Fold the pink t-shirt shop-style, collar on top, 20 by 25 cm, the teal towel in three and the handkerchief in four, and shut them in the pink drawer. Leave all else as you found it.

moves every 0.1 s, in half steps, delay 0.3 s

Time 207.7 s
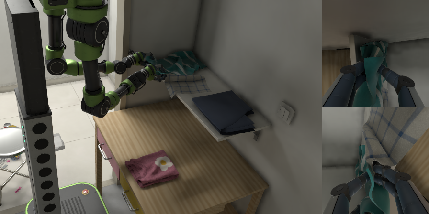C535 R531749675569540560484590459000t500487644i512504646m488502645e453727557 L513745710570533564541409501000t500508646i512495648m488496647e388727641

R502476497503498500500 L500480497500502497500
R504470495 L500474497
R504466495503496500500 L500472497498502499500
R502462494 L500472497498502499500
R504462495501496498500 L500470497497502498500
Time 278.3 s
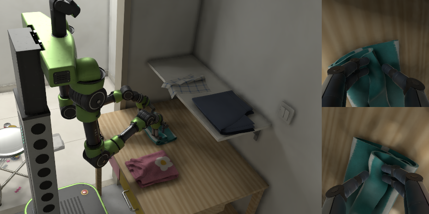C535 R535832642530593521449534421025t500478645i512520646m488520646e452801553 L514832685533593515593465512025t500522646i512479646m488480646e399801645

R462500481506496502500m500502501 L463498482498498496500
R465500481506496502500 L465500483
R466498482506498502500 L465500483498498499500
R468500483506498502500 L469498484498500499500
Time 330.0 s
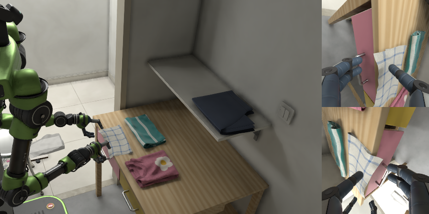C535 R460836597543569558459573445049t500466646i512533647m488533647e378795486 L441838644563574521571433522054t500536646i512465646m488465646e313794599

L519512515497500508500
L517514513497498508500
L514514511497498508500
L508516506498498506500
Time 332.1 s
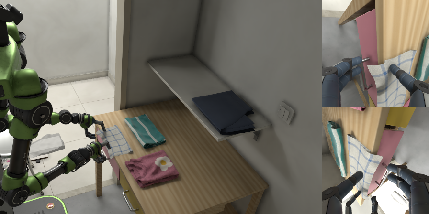C535 R460836597543569558459573445049t500466646i512533647m488533647e378795486 L442844646555582516579443523056t500538646i512465646m488464646e319796600

R508518506504502498500 L500494497504498491500
R510518507504502498500t500498500m500502500 L500494497506496489500t500500499m500499500
R510514507505502496500i500501500 L500494497506496489500t500501500
R510510507506502495500 L502494497505496486500
R511506509506502495500 L505496496507496485500
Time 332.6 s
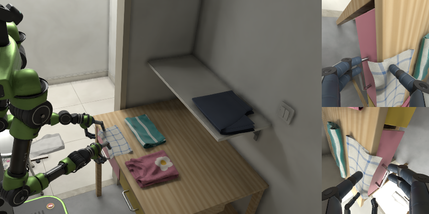C535 R460839597545567559459574447052t500465646i512534646m488534647e379795487 L442843646557580518577440523056t500537646i512464646m488464646e318796600

R514506508506504495500t500499500i500501500m500501500 L507498498507496485500t500501500
R516502509508504493500 L507500500508494483500
R516502512508504493500 L510500500507494480500t500499500i500501500
R516502512508504493500 L510500500507494480500t500499500
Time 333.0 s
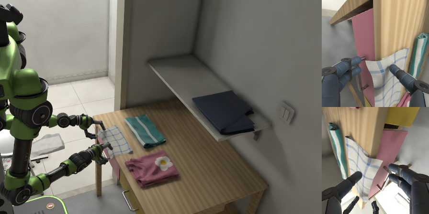C535 R462841599547564561460577450054t500464646i512535646m488535647e380796489 L443842646563575522571434523057t500538646i512463646m488463646e316795600

R514502511505504494500 L510498500508494483500
R511500509505504494500 L507500500507496488500m500501500
R510498507t500501500i500499500m500499500 L507498500506496489500m500500501
R505498504 L503498500503498492500t500496499i500503500m500503500
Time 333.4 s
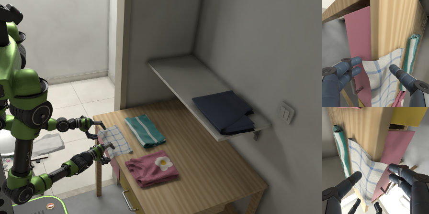C535 R466841601551559562462581454055t500463646i512535646m488535647e382797492 L445842646570566528563425522057t500537646i512463646m488463646e316795602

R500494500503500500500t500503500i500497500m500497500 L500494500502498494500t500497500m500503500
R497490498t500505500i500497500m500497500 L497490500502498494500t500496500i500503500m500503500
R498486496501500498500t500503500i500497500m500497500 L497486498t500490498i500508499m500508499
R498484496501500498500t500504499i500497499m500497499 L497482498501500496500t500499500i500501500m500501500
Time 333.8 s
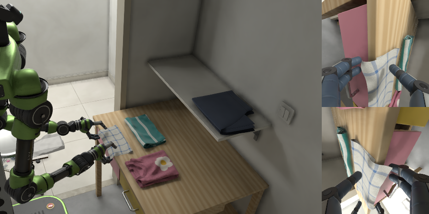C535 R468841603554557563463582457054t500464646i512535646m488535647e383798493 L446842646573560532557420520055t500537645i512464646m488464647e316796603

R498482496502500497500t500510498i500492499m500491499 L496482499501500496500t500493499i500506499m500506499
R495482496504500498500t500505500i500495500m500495500 L496482499t500499501i500502500m500503500
R495482496t500504501i500496501m500496501 L494480498501500496500t500497500
R495480496504500498500t500501501i500497501m500497501 L494480498t500490498i500508499m500508499
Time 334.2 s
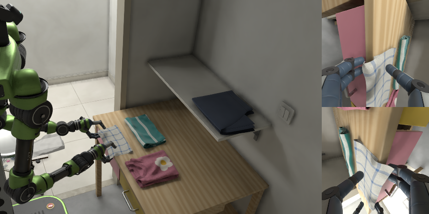C535 R467839602554556563464583458047t500468645i512532646m488532647e383798492 L446839646575558533554418520042t500529644i512470646m488470646e315795603

R498480496t500504499i500497499m500497499 L494482498502500497500t500496501i500503501m500504501
R498484496t500503500i500497500m500497500 L498484499t500497501i500503501m500504501
R500490497501500498500t500503499i500497499m500497499 L498488499501500498500t500498502i500503501m500503501
R501492498t500510497i500492498m500492498 L500492500i500504500m500505500
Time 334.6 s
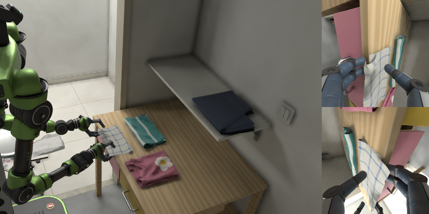C535 R467836602554554564465584459035t500474645i512526647m488526647e382797491 L445836646576556533552417520035t500525644i512473646m488474646e314795603

R503494500501502498500t500503500i500496500m500496500 L502494501500500497500t500498500i500505500
Rt500499501i500500501m500500501 Lt500496498i500503499m500504499
Rt500504499i500496499m500496499 Lt500500499i500502500m500501500
R500498500t500499501i500499501m500500501 Lt500501500
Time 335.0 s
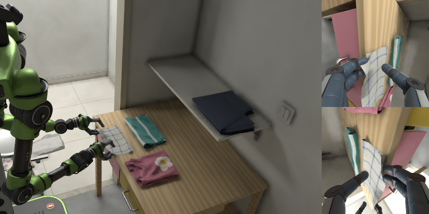C535 R467834601555552565466585460025t500479644i512522646m488521646e381797490 L445834646577555533551416519026t500521646i512478646m488479647e313794603

Rt500503499i500497499m500497499
Rt500497502i500501501m500501501
Rt500498501
hold
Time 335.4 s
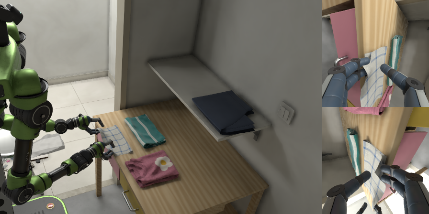C535 R467833601556552565466585461018t500483644i512518645m488518646e381797491 L445833646577554533550416519021t500519645i512481646m488481647e313795603

hold
R500502500t500501500m500499500 Lt500499500m500501500
Rt500505498i500497499m500496499 L498502499t500495499i500504499m500505499
R498502499t500501500i500499500m500499500 L500502497t500496500i500504500m500504500
R500502497t500507498i500494499m500494499 L500504497t500496500i500504500m500505500
R500504497t500501501i500498501m500498501 Lt500497501i500504501
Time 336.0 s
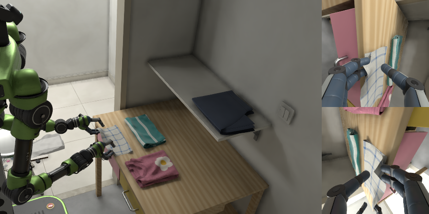C535 R467833601556552565466585461021t500481645i512519646m488518646e381797491 L445833646577554533550416519021t500520645i512481646m488482647e313795603

Rt500503501i500497501m500496501 L500502497500500503500t500496500i500504500m500505500
R500502500499500502500t500502502i500497501m500496501 L500502497t500496500i500505500
R500502500t500504501i500495500m500495500 L500502497t500496499i500503499m500504499
R500504497t500505500i500494500m500494500 L500502497t500498500i500503500m500503500
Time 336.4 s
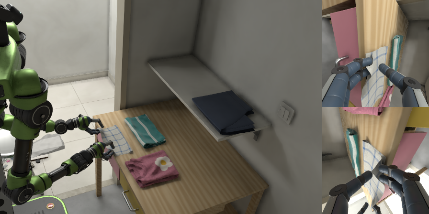C535 R467834601556552565466585461013t500485645i512515646m488515646e381797491 L445834646577554533551416519012t500515645i512486647m488487647e313795603

Rt500506500i500494500m500494500 L500502497t500496500i500504500m500505500
Rt500506500i500495500m500494500
Rt500506500i500494500m500494500 Lt500496500i500504500m500505500
R500500500t500506499i500494499m500493499 L500500500t500496500i500505500m500505500
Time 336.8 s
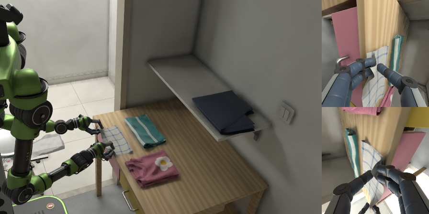C535 R467835601555553564465585460003t500489646i512510647m488509647e381797491 L445835645577555533551416519003t500511645i512490646m488491646e313795603

Rt500506499i500493499 Lt500496500m500505500
Rt500508496i500494497m500493496 Lt500495500i500505500m500505500
Rt500517491i500487494m500485493 Lt500494500i500506500
Rt500525485i500480490m500479489 Lt500490495i500508496m500509495
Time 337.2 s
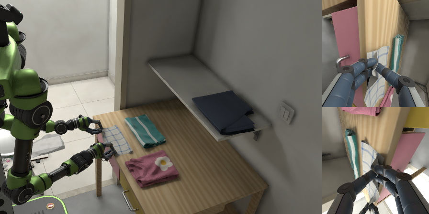C535 R467835601555553564465585460000t500493647i512506648m488505648e381797491 L445835645577555533551416519000t500507646i512494647m488495647e313795603

Rt500526484i500480489m500478488 Lt500480489i500516492m500518491
Lt500473483i500522488m500523487
Lt500474484
hold
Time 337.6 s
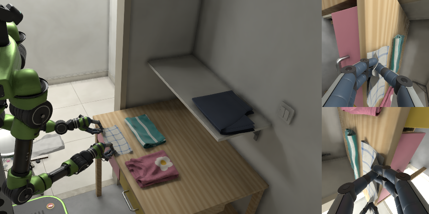C535 R467835601555553564465585460000t500496645i512504647m488503647e381797491 L445835645577555533552416519000t500506646i512496647m488496648e313795603

hold
R504490501499500502500 L503490502499502502500
R510480503496500502500 L509480504498504503500
R515470504494500505500 L514470508496504505500
R516468505494498505500 L516468509497504508500
R518466506492498507500 L516468509496504509500
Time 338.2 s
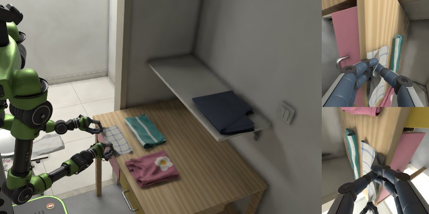C535 R468834601555553564465585460000t500496645i512503646m488503647e381797491 L445835645577555533552417519000t500505646i512497647m488497647e313795603

R518470506492498507500 L516470509496504509500
R518476506491500508500 L517476508496506509500
R518484506491498508500 L517482508497506510500
R516490505491498508500 L514490508497506510500
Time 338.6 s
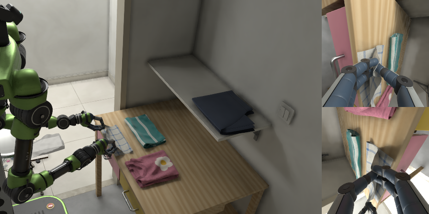C535 R471829602553558562462582456000t500496645i512503646m488503647e381797493 L448829647575559530556419520000t500505646i512498647m488497647e315795602

R515494507491498508500 L512494507496504512500
R514498505490496510500 L512498507496504512500
R512500504490496510500 L511500506496504512500
R510500503491498508500 L509502504497504510500
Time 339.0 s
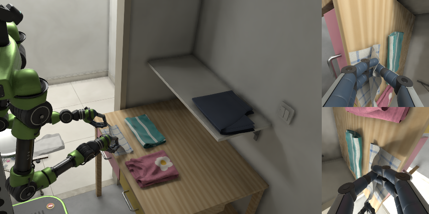C535 R474826603549564559459577452000t500496645i512503646m488503647e383798496 L451826648572565525562424519000t500505646i512498647m488497647e319797602

R508502503492498507500 L509502504497504510500
R508504503494498508500 L506504505497502510500
R506504502495498506500 L505504504498502509500
R504504501496500505500
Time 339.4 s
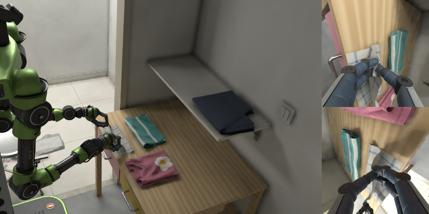C535 R476826604544570556455571446000t500496645i512503646m488503647e385799500 L453826650568570522567429519000t500505646i512498647m488497647e323798602

R500502500 L500502500
hold
hold
R498498499
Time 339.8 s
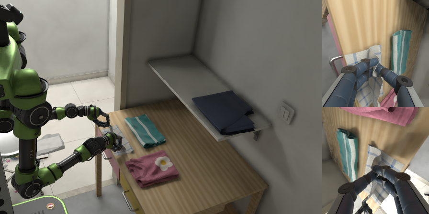C535 R477827605541574554453568444000t500496645i512503646m488503647e387800502 L455827650564574520571433519000t500505646i512498647m488497647e326799603

R500496500 L500496500
R508486503501500498500 L508486503
R517474508502502497500 L517474508500500497500
R524466511504502495500 L523466513501500496500
R529464515504502495500 L526464515504500495500
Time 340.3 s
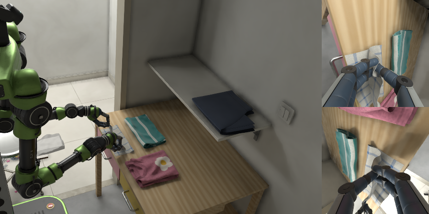C535 R477827605541574554452567443000t500496645i512503646m488503647e387800502 L455827650564574520572433519000t500505646i512498647m488497647e326799603

R531464516504502495500 L527464513
R531466516505502496500 L529464515502500497500
R531472516505502496500 L531470516501500496500
R534476518504502495500 L532476517501500496500
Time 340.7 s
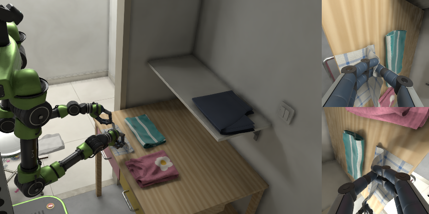C535 R481822607543572555454569445000t500496645i512503646m488503647e389800505 L459822652566573521570431519000t500505646i512498647m488497647e330800605

R538480519502502497500 L537482518
R541484522502504497500 L540486520502498497500
R541490522 L541490522
R540490520 L538490519
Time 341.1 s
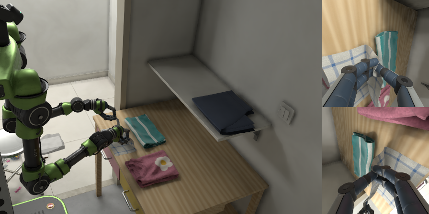C535 R488817610545569556455572447000t500496645i512503646m488503647e393801509 L464817655567571521569430518000t500505646i512498647m488497647e336801607

R529494515500502500500 L529492515
R515496507 L515496507498498499500
R495500496 L495500496
R480504487500500503500 L479504489499498502500
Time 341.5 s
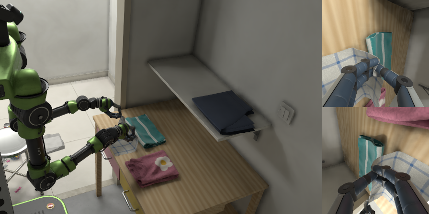C535 R496815614547568556455573449000t500496645i512503646m488503647e399801515 L472815659568570522568429518000t500505646i512498647m488497647e344801610

R466510482499498504500 L468510483496500505500
R461514478498496506500 L460514480495500506500
R460518480496496505500 L460516480495500506500
R463520479495498506500 L460518480497500508500
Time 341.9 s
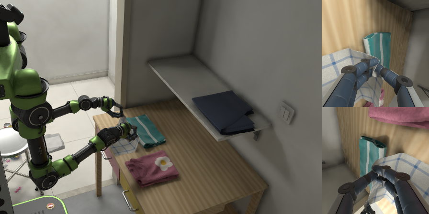C535 R496815614547569556454573449000t500496645i512503646m488503647e400801515 L473815660568570523568429519000t500505646i512498647m488497647e344801611

R463524479495498506500 L463524479497500508500
R465526480494496508500 L465528480496500509500
R466532482494496508500 L466532482496500509500
R468534483494498508500 L468534483496500509500
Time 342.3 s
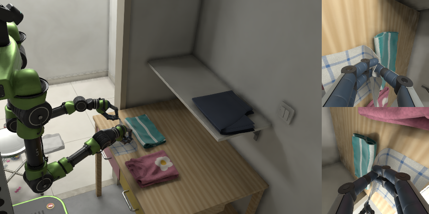C535 R489818611543571555452570447000t500496645i512503646m488503647e395801511 L466818656565574521570432521000t500505646i512498647m488497647e338801608

R472534484494498508500 L471534485497500510500
R475530486495498506500 L474530488498500509500
R479528489495498506500 L479528489498500506500
R481526488 L480526490496500505500
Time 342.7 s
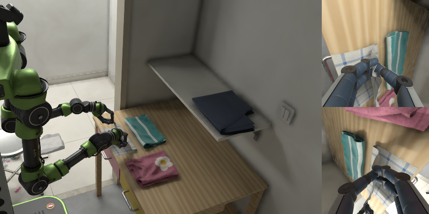C535 R483824607539575553450566444000t500496645i512503646m488503647e391801507 L460824653560577519574437523000t500505646i512498647m488497647e333800606

R483524489498500503500 L483524489
R484522491498500503500 L486522492499500504500
R488520493 L488522493
R489518494 L489518494
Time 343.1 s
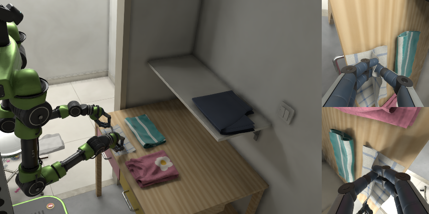C535 R479830605535578551448562441000t500496645i512503646m488503647e389800505 L455830651557580517577441524000t500505646i512498647m488497647e330800605

R494512495 L492512497499500502500
hold
R498500499
hold
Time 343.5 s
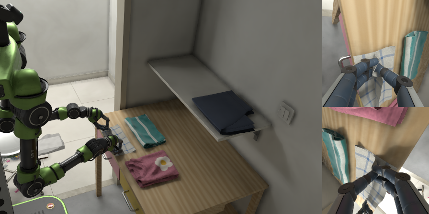C535 R477834604534579550447560440000t500496645i512503646m488503647e388800504 L453834649555582517578442524000t500505646i512498647m488497647e328799604

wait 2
R492502497499500502500 L494500498
R488504493 L492502497
R486504492 L490504497
R488500493500498500500t500523486i500482490 L492502497499500502500t500475485i500519490m500521489
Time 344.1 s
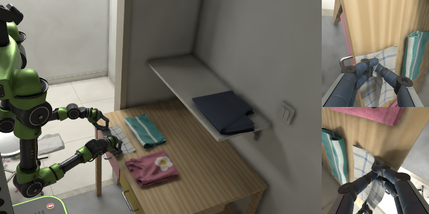C535 R477834603534579550447560440000t500496645i512503646m488503647e388800503 L453835649555582516578443525000t500505646i512498647m488497647e328799604

R492498494499498502500t500516490i500488493m500487492 L492498497t500482490i500513493m500514492
R492496494t500505497i500496498m500496497 L492496497499500504500t500493496i500504497m500504497
R493496492498498503500t500489500i500510500m500511500 L490496497t500509500i500489500m500489500
R490498493496498502500t500494501i500505500m500505500 L490498497499502504500t500503500i500496500m500496500
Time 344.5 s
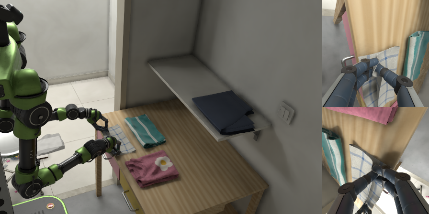C535 R475835602533580550447560440000t500496645i512503646m488503647e387800502 L452835649555582516578443525000t500505646i512498647m488498647e327799604

R493498492495498504500t500485501i500513500m500514500 L490498497499502504500t500512500i500487500m500488500
R492500494t500495501i500506501m500506501 L491498496498502506500t500505500i500495500m500495500
R493498492496498505500t500491500i500510500m500510500 L488498496498500506500t500511500i500489500m500489500
R492498491495498504500t500497500i500504500m500504500 L488498496498500506500t500504500i500497500m500496500
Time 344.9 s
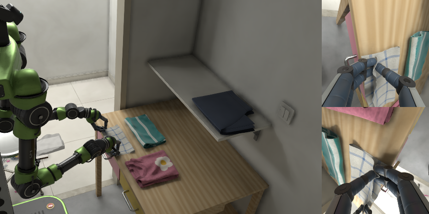C535 R474835601531581549447558438001t500490645i512508646m488508646e386800502 L450835648553584516580445525000t500509645i512492646m488492647e326799604

R490496493495498504500t500494500i500506500m500507500 L488498496498500506500t500507500i500493500m500492500
R490496493m500504500 L489496494t500503500i500496500m500496500
R489496491498498503500t500495500i500505500m500505500 L488494493498502503500t500505500i500494500m500495500
R486494489498498503500 L483494492499502504500t500504500m500497500
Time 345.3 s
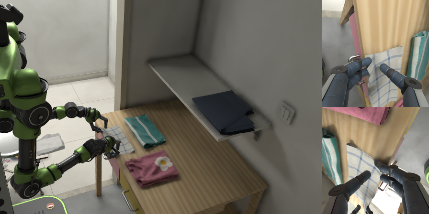C535 R472835600529583547446555436019t500481646i512518646m488517646e386800501 L448835648550586514582448525018t500518645i512483646m488483647e326799603

R483492489496498502500t500497500i500503500m500503500 L482492491499502504500t500504500i500496500m500497500
R481490488496496502500t500498500i500503500m500503500 L480490490499502504500t500503500i500497500m500497500
R479490489498496503500t500498500m500502500 L479490489498502503500
R477490487498496503500 L476490489498502503500
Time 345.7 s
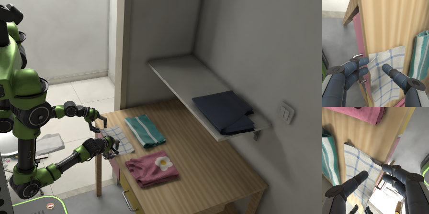C535 R470834598527585546446552434029t500476646i512522646m488522646e385799501 L446834647547587513583451525028t500523645i512478646m488478647e325798603

R484494491
L491496496
hold
R498500499
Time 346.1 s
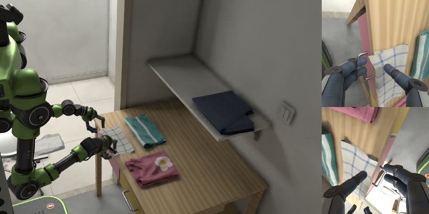C535 R467833596524586544446550432034t500474646i512525647m488525647e383799499 L442833645545588511585453524034t500526645i512475646m488475647e322797602

hold
L500498500502500501500
R491500496501500498500 L503494502502502504500
R485502493504500495500 L506490505504504505500
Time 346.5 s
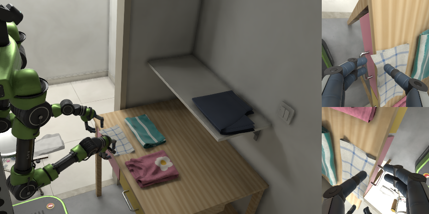C535 R466832596524587544447550432034t500474646i512525647m488525647e382799498 L441832644545589511585454524034t500526645i512475646m488475647e322797601

R479504491505500494500 L508486509505506504500
R477506490506498495500 L510484510506508505500t500499500m500501500
R476508492508498493500 L513484510507510508500t500496499i500503499m500504499
R474510491508500493500 L513484510507510508500t500499500i500500501m500501500
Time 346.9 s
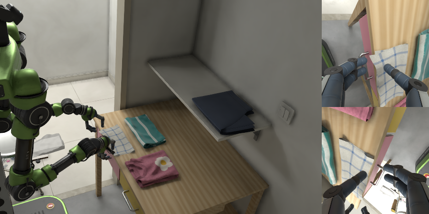C535 R464833595525586545447551432034t500474646i512525647m488525647e381798497 L442831645543589512587455522034t500526645i512475646m488475647e323798602

R475512493509500492500 L513486510507512510500i500501500
R474514495510500490500 L516486509507512510500i500499500m500499500
R472516497512500491500 L516488509507514510500t500499500i500501500m500501500
R472518501513500490500 L517492508509516512500t500499500i500501500m500501500
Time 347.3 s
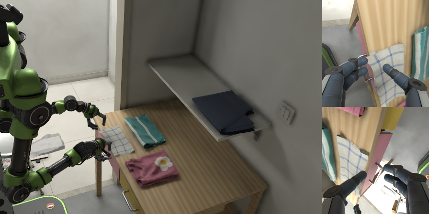C535 R460834594529582549450556434035t500474646i512525647m488525647e378796492 L444829647540591513590458515031t500524645i512476647m488477647e327799603

R468524506513500490500 L518496506507520513500
R465532513514498488500 L521498506508522516500
R467536517514498488500 L518500506508522516500i500501500
R467534523515496487500 L518502503506522515500
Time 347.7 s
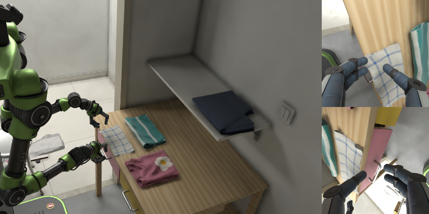C535 R456837594534577555454564439035t500474646i512525647m488525647e375794486 L447827649535593514593464504030t500524645i512476647m488477647e334800606

R471530525515496487500 L518502503506524515500
R474528528517498488500 L519500505507526518500t500499500i500501500
R478526529517500488500 L519502505507530518500
R481524528516502489500 L518502503507532518500
